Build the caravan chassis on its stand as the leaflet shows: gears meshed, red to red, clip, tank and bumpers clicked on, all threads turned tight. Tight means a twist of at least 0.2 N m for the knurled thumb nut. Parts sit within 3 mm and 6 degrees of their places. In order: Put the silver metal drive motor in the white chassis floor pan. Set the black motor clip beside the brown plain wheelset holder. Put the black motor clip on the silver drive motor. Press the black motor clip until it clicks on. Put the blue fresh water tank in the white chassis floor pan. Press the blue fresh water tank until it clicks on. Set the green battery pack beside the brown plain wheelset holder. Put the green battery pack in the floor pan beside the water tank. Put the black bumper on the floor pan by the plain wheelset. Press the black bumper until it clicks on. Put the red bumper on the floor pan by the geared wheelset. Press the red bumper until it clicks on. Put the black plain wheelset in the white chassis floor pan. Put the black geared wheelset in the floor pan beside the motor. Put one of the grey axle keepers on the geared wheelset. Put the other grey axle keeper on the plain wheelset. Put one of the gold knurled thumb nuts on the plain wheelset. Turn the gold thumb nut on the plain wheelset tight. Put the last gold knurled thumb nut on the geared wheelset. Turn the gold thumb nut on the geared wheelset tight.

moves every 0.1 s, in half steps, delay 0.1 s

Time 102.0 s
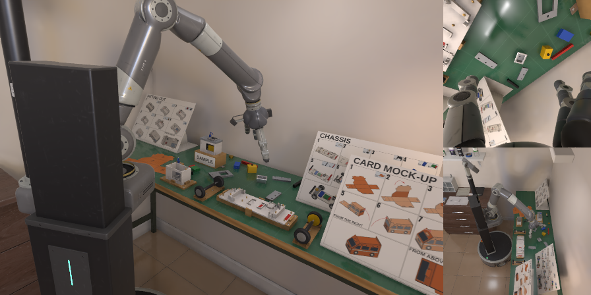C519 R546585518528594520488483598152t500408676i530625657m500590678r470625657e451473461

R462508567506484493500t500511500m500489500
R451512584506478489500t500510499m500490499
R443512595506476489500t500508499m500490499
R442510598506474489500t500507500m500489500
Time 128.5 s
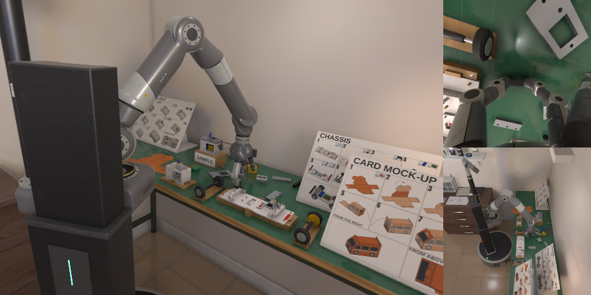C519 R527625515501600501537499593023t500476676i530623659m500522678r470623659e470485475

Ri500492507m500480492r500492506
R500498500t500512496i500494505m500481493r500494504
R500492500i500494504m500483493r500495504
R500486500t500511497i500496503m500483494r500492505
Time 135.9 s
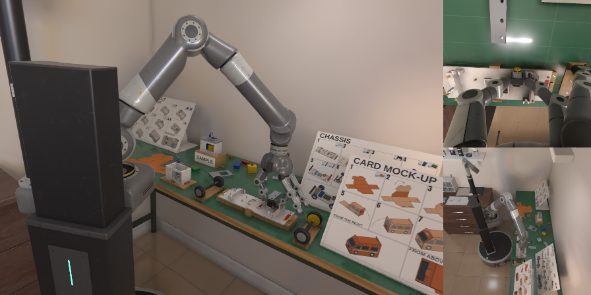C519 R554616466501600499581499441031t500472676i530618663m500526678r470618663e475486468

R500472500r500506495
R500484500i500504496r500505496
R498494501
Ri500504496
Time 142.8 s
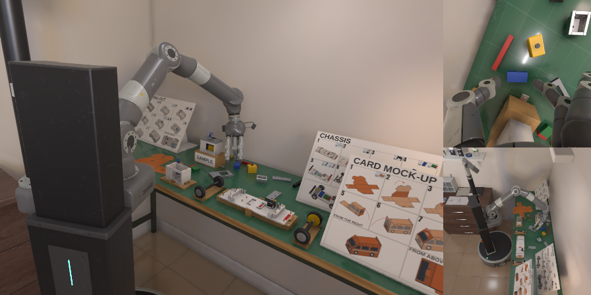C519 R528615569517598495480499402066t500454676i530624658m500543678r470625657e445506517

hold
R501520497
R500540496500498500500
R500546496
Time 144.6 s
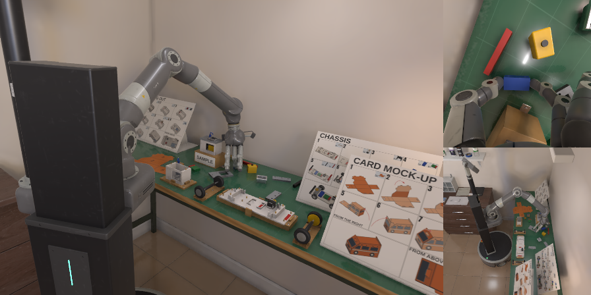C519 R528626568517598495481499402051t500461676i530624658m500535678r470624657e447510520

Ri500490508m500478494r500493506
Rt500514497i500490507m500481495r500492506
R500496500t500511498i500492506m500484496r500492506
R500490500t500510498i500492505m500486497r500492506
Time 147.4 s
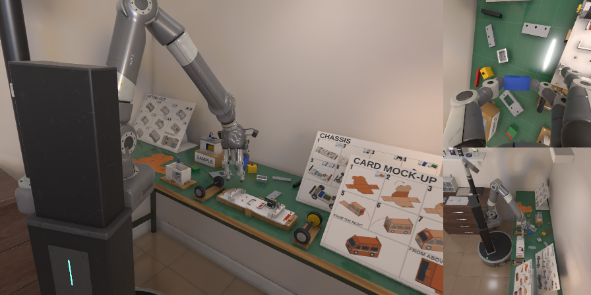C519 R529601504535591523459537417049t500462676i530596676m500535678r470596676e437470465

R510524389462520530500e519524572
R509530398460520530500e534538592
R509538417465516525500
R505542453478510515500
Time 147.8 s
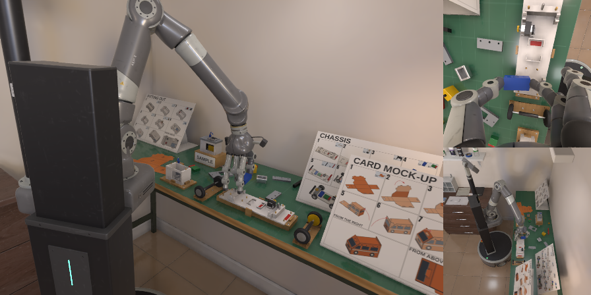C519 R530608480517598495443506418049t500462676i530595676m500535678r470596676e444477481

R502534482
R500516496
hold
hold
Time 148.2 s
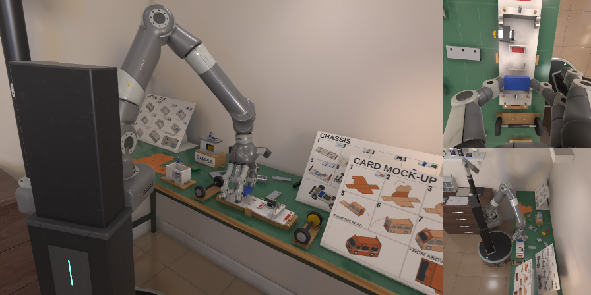C519 R530613476512599489440498420049t500462676i530595676m500535678r470596676e447480485

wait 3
Ri500501499
hold
hold
R499510498499500498500
R499520498
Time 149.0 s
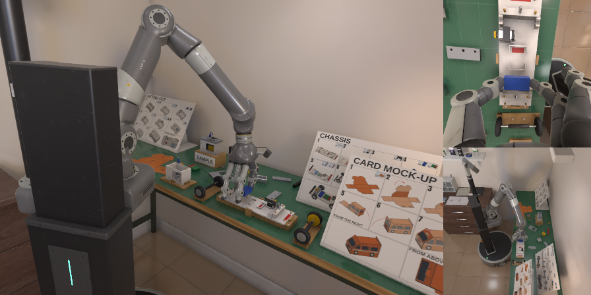C519 R530614476513599488440498420049t500462676i530596675m500535678r470596676e448480486

R500520500499500498500
R500518500
R498514501
R498512501
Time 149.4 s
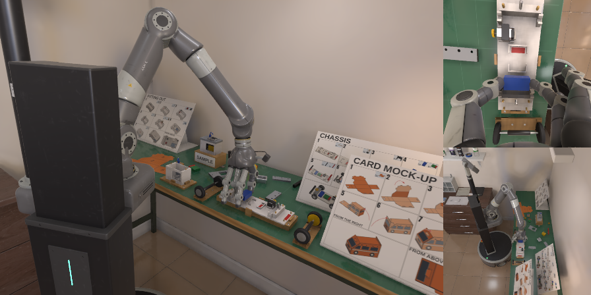C519 R530618476513598488440498420049t500462676i530596675m500535678r470596676e449482488

R500510500
R500508500
R500506500
hold
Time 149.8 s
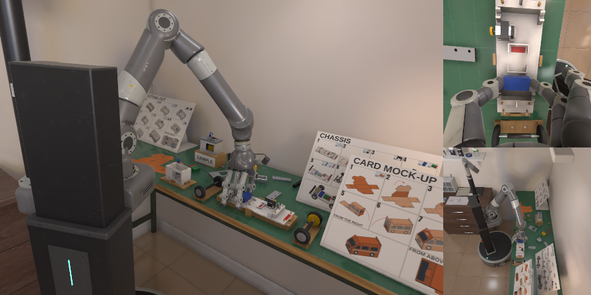C519 R530620476513598488440498420049t500462676i530596675m500535678r470596676e451483488

hold
Rt500504500m500493499
Rt500501500m500498500
Rt500499500m500501500
Rt500498500m500502500
Rt500497500m500503500
Rt500496500m500503500
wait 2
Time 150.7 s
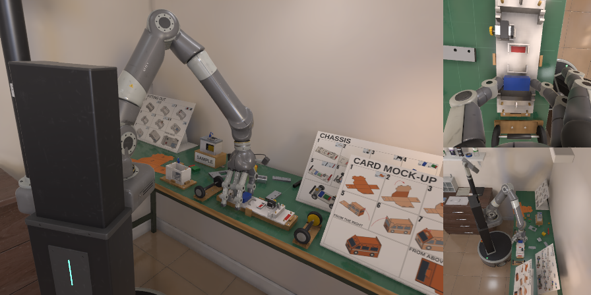C519 R530620476513598488440498420058t500457676i530596675m500539678r470596676e451483488

R500498500t500499500i500508496m500502500r500508496
R500490500i500518490r500517491
R500480500i500520488r500519488
R500472500i500518488r500516489
R500472500i500512491r500512491
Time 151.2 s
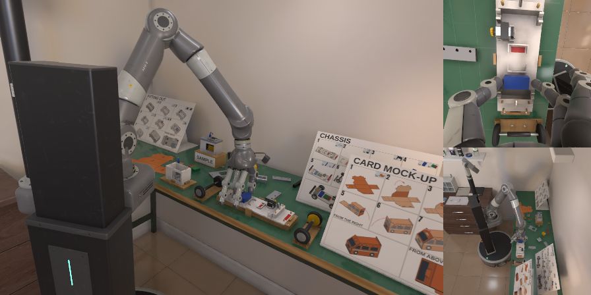C519 R530617476514598488440498420060t500457676i530614665m500540678r470613666e448481487

R500484500r500509493
Ri500503497
Ri500502498r500502498
R500500500
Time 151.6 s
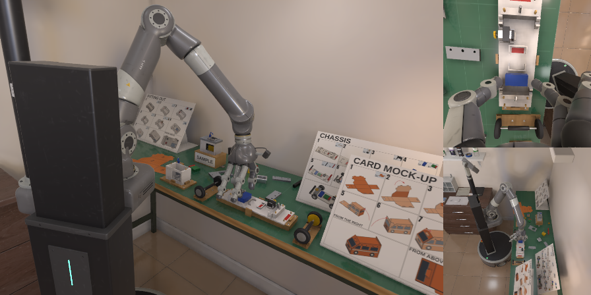C519 R530614476514598488441498420060t500457676i530623658m500540678r470624658e447480486

Rt500504500m500496500r500501499
Rt500512500m500488500
R500498500501500502500t500512500m500488500
R500498500503500503500t500512500m500488500
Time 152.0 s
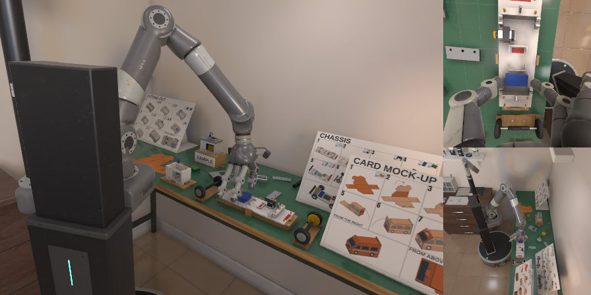C519 R530614476513598488440498420047t500463676i530624657m500533678r470622659e447480486

R500498500504500505500t500512500m500488500
R501498497505500507500t500502500m500498500
R501498497507500506500t500507498i500498502m500489497r500500499
R501498497507500506500t500503500i500501500m500496500r500502498
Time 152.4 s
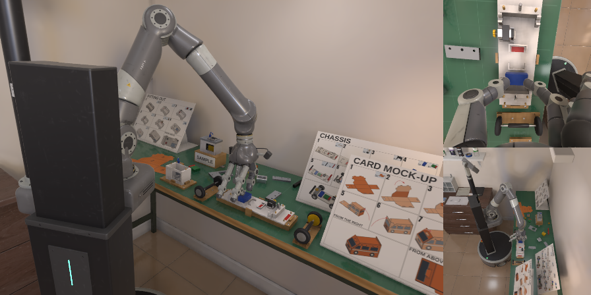C519 R530614475509599491440499420027t500473676i530624657m500523678r470623659e450480484

R499496498507500508500t500505500
R500498500507500508500
R500498500507500508500t500504499i500499500m500494498
R499498498505500507500t500512496i500497503m500480492r500499500
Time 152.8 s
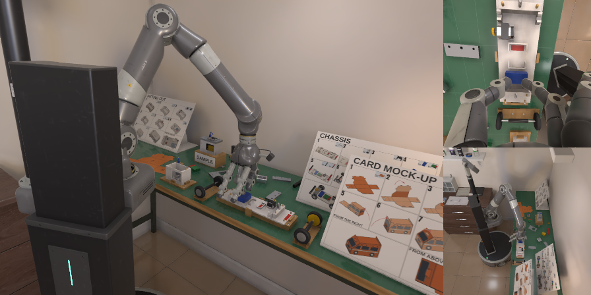C519 R530613475504600497441500420018t500478676i530624658m500519678r470622660e453480481

R501498497504500505500t500503499i500501499m500495498r500503497
R500500500503500503500t500499501i500504496m500507502r500505496
R500500500501500504500i500503497r500503497
R500506500501500502500i500502498m500508503r500505496
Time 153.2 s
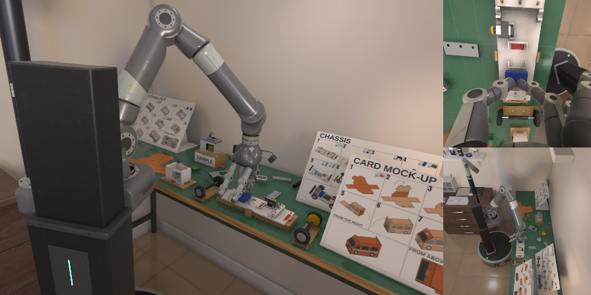C519 R530613475500600499440500420009t500482675i530623658m500514676r470622660e455480481

R500512500
R499514498
R500514500
R500514500
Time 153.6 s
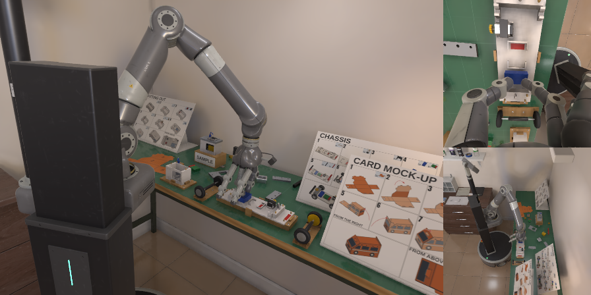C519 R530616475500600500440500420015t500480675i530625657m500519678r470625657e456481482

R500514500
R500520500t500499501
R500524500
Rt500501500i500499501m500496499r500499501
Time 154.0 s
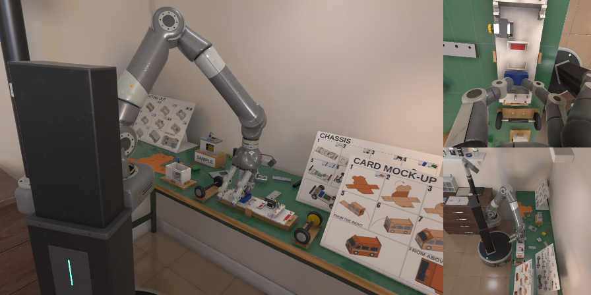C519 R530616475500600500440500420016t500481675i530625657m500519677r470625657e457481482

Rt500504499i500495505m500490497r500495504
Rt500509497i500493506m500483494r500493506
Rt500512496i500493506m500479492r500493506
R495520493t500509498i500492506m500487495r500492506
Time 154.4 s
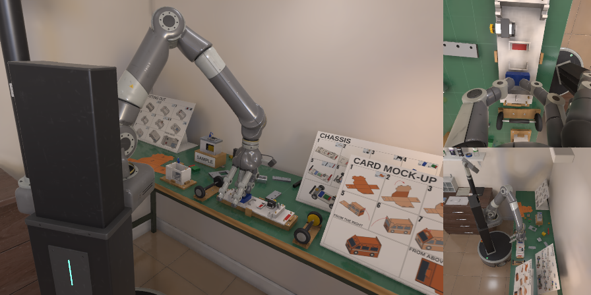C519 R531617476501600501441502420000t500485673i530619662m500508673r470620661e457482482

Rt500493504i500506495m500513506r500506495
R493516492t500487505i500508493m500518506
R493510494t500482505m500519505
R496500495t500481504m500516502
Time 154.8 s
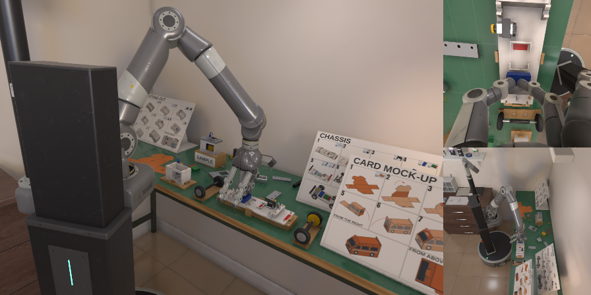C519 R530617476501600501441502420008t500482674i530623659m500514676r470623658e457481481

R499490498t500481504i500504496m500514502
R501480502t500485502
R500470500t500499500m500501500
R500468500t500506499m500498500
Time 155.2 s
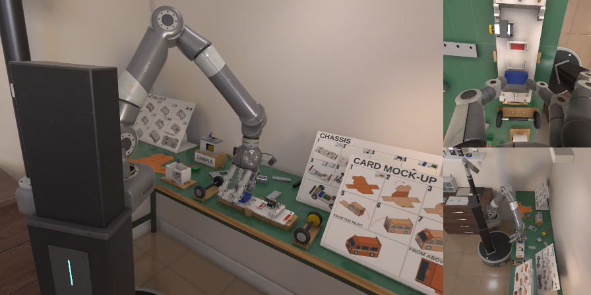C519 R530613475500600500440500420041t500464677i530622660m500528678r470624657e454480480

R500478500t500508499
R500488500t500506499m500498500
hold
hold
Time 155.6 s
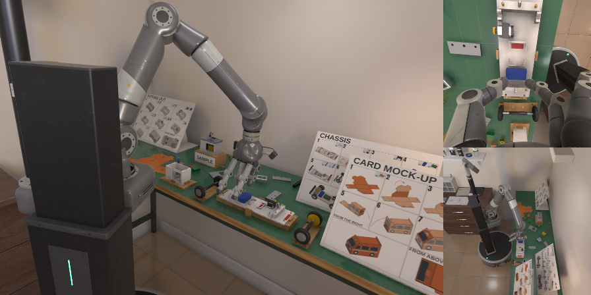C519 R530609475500600500440500420032t500471676i530622659m500526678r470624657e452479479

hold
R486490518504490494500t500492500m500509500
R468482540508480488500t500484500m500517500
R447486568512466480500t500484500m500516500
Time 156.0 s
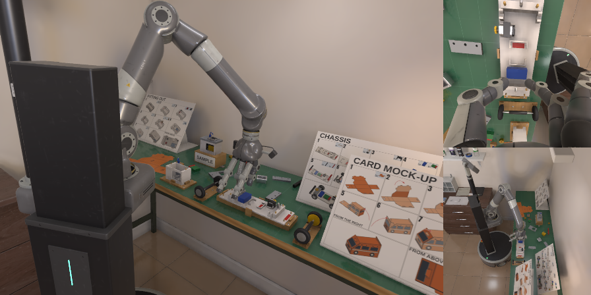C519 R528607478503600502445503417038t500468676i530622659m500530678r470624657e447475475

R432496591515454473500
R423500601514448471500
R420500604511448474500
R423500605507448480500
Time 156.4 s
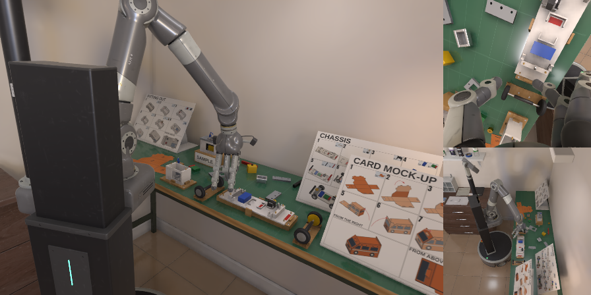C519 R513606498520597516480520404064t500455676i530622659m500543678r470624657e434469461

R427500604502450484500
R427502604498450490500
R426502606493448492500
R426504608485448495500
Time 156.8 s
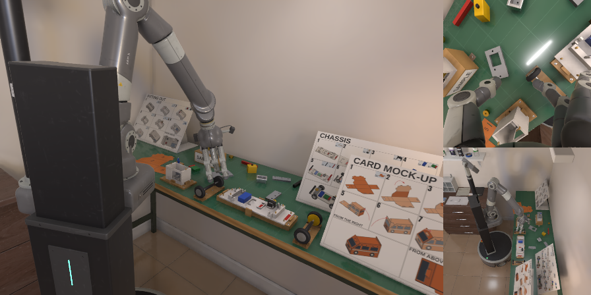C519 R497607522522595524520519404065t500455676i530622659m500543678r470624657e430469464

R426508606478450498500
R427514606474452499500
R435520596475456501500
R456532564484470502500
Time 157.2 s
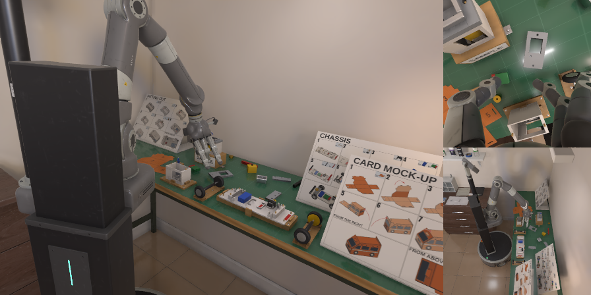C519 R481609546517598514556502417065t500455676i530622659m500543678r470624657e425475482

R481538529493486503500e511520545
R496524506499496503500
R500508500
hold
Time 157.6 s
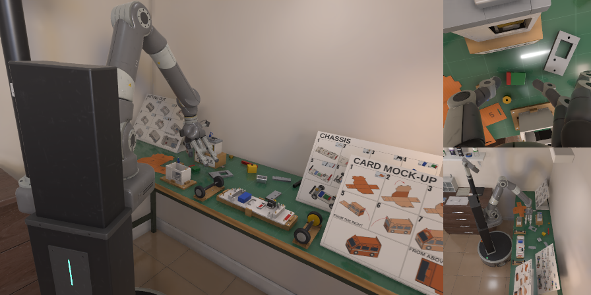C519 R477615552514599509564498423065t500455676i530622659m500543678r470624657e427477488

hold
hold
R501520502
R499540503500498500500
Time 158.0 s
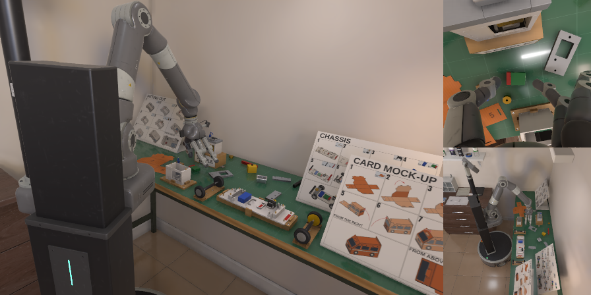C519 R477616552514599510564499423065t500455676i530622659m500543678r470624657e427478489

R499544503
R500536500
R500526500
R500518500
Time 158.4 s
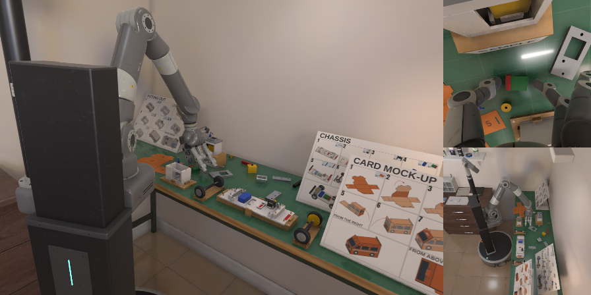C519 R476625552514599510565498424065t500455676i530622659m500543678r470624657e428482495

R500508500
hold
hold
Rt500505500i500503497m500495500
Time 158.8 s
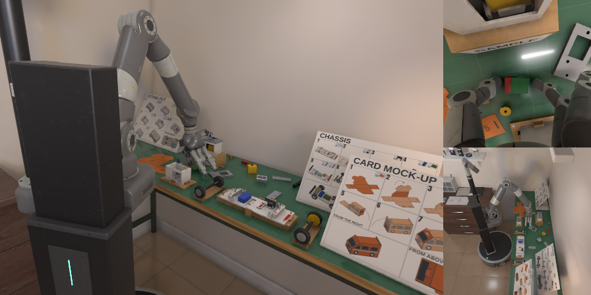C519 R476626552514599510565499424065t500455676i530622659m500543678r470624657e429482496

hold
Rt500505500m500495500
Rt500506500i500503497m500495500
Rt500501500m500499500
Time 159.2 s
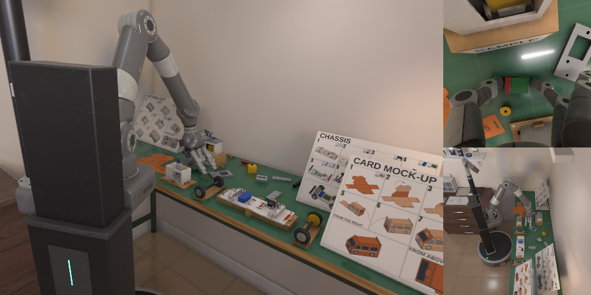C519 R476626552514599510565499424054t500460676i530621660m500537678r470624657e429482495

Rt500508498i500502498m500489498r500499501
Rt500516496i500499501m500476494r500495504
Rt500523493i500495504m500467489r500491507
Rt500516496i500491507m500477493r500492506
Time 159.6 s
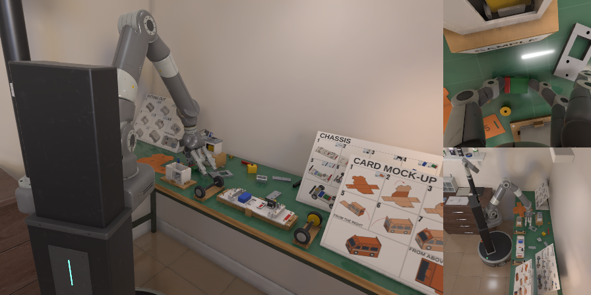C519 R476626552514599510565499424046t500463675i530619662m500533677r470619662e429482496

Rt500510498i500491507m500486496r500492506
R500496500t500508498i500492505m500489497r500492505
R500490500t500507499m500490498r500492505
R500480500m500490498r500492505
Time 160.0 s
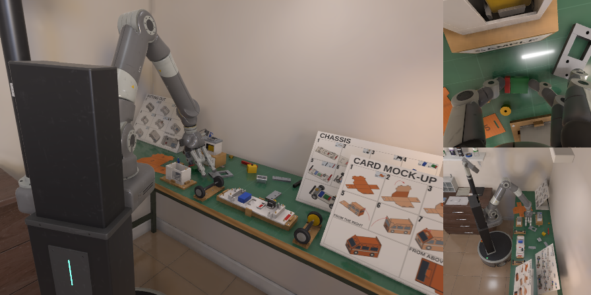C519 R476625552514599510565498424047t500463675i530605672m500534678r470609668e428481495

R500470500r500492505
R502464499i500505497r500492505
R500462500r500491504
R500470500
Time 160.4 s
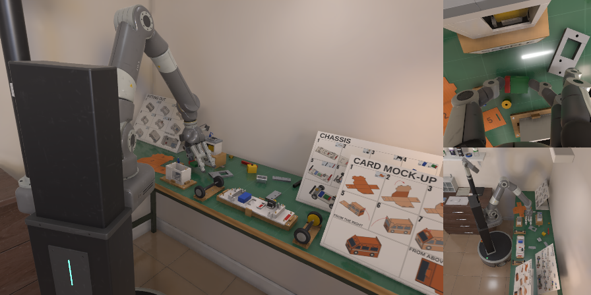C519 R476618552514598510565499424047t500463676i530605672m500534678r470600674e427478490

Rt500506499m500491498r500495502
R500498500
hold
hold
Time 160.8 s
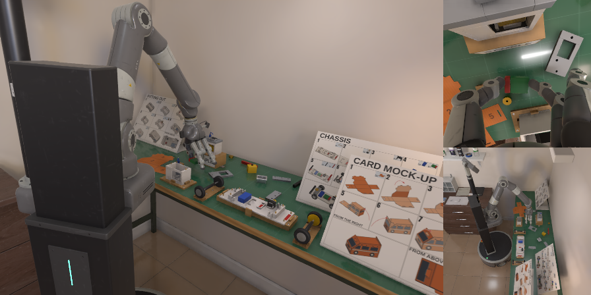C519 R477616552514599510565499424047t500463676i530608670m500534678r470595676e427478489

R505478496502494499500
R512460491503484497500
R529458476508464488500
R544470464511446483500
